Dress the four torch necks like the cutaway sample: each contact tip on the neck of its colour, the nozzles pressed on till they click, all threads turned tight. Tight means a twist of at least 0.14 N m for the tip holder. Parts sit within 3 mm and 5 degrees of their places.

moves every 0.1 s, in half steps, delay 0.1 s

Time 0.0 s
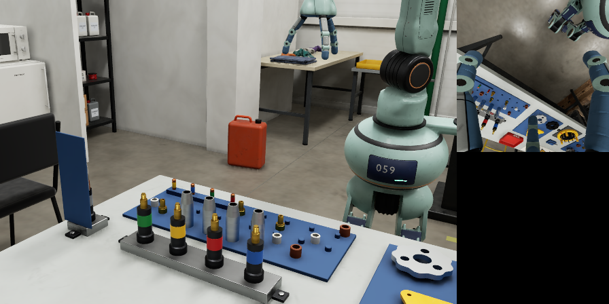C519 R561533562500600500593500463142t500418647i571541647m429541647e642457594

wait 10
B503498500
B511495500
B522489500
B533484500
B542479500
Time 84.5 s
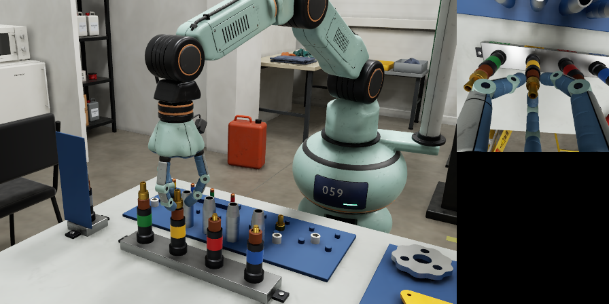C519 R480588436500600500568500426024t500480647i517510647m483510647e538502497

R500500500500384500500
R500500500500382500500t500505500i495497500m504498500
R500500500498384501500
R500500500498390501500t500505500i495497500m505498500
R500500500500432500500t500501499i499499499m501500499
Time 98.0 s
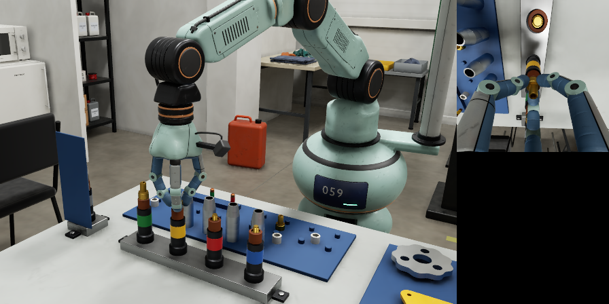C519 R481589436500600500411500454013t500486646i513507646m488508645e538502497

R499498498500598500500
R500498500498598501500
R500498500498598501500
R500498500500592500500i473486480m525484481
R499498498500568500500
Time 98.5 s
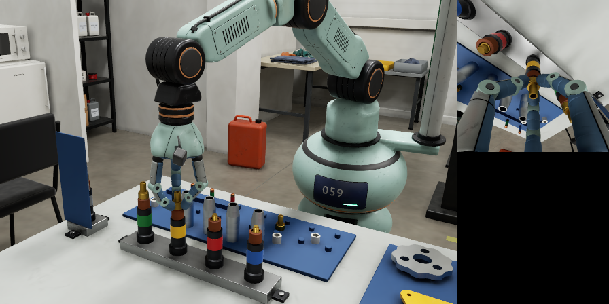C519 R481589436500600500410500544013t500486646i513507646m488508645e538502497

R497498500500542500500
R498498501500528500500
R498498501500526500500
R497498500500526500500i471488480m523482482
R497498500500524500500
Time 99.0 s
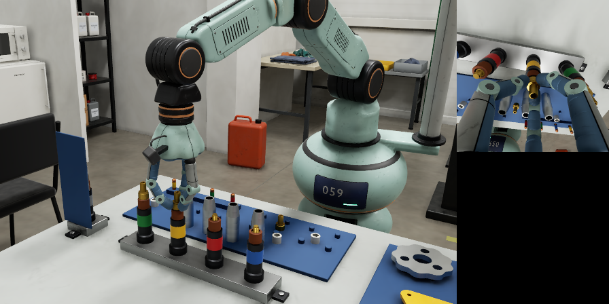C519 R481589436500600500438500578013t500486646i514505646m490509645e538502497

R497498500500518500500
R497498500500512500500
R497498500501510502500i470490480m522481482
R498498501501510502500
R498498501500510500500m521479481
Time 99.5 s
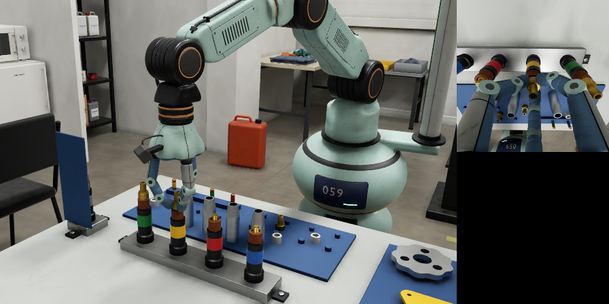C519 R481589435500600500451500587013t500486646i514505646m490510645e538502497

R498498501500508500500
R498498501500508500500
R501498502500508500500i471492481m521478481
R501498502500510500500
R501498502500510500500
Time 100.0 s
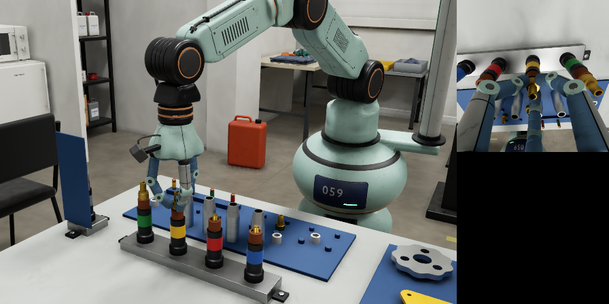C519 R480589435500600500458500591013t500486646i513504645m489510645e538502497

R501498502500508500500t501521487i470494481m521476481
R501498502500510500500
R501498502500518500500
R501498502500522500500i470495481m520475481
R500500500500500500500
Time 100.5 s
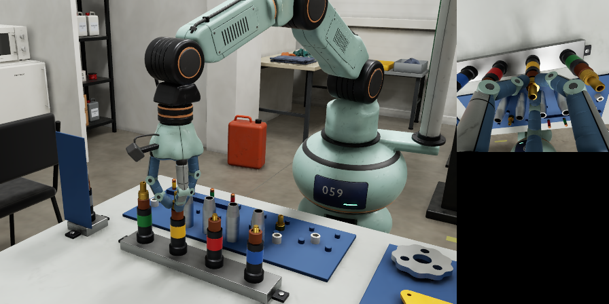C519 R480589435500600500468500595012t500486646i513504645m489511646e538502497

Rt501521487i469496481m520474480
R501500502500496500500
Rt501521488i470497481m520473480
hold
Rt501519489i473494483m521476481
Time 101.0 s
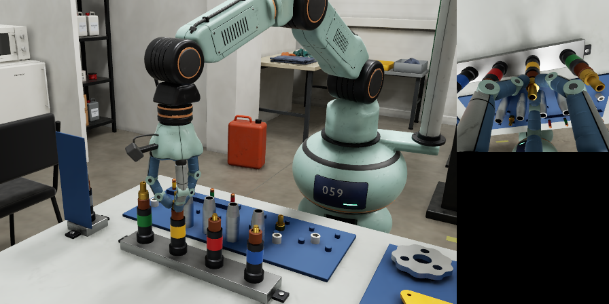C519 R480589435500600500468500595012t500486646i512505645m488510646e538502497

Rt500509496i488497494m509488494
Rt500500499i502497500m500501500
R502500499t500498499i504499500m498502500
Rt500498499i504499500m497502500
Ri503498500m497501500
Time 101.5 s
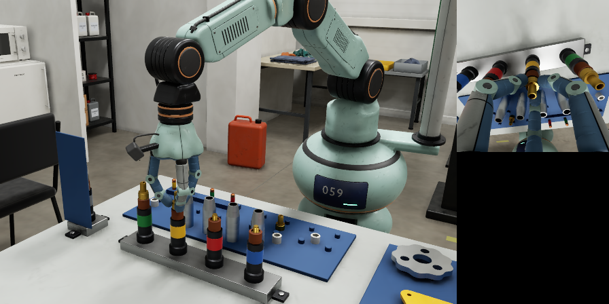C519 R480589436500600500468500595017t500483646i513509646m487512646e538502497

hold
R500488500i501498500m499500500
R500472500t500500501i500501501m499497501
R501448502500486500500t500501500i497500499m501495499
R503422503500468500500t500506498i491497496m508492496
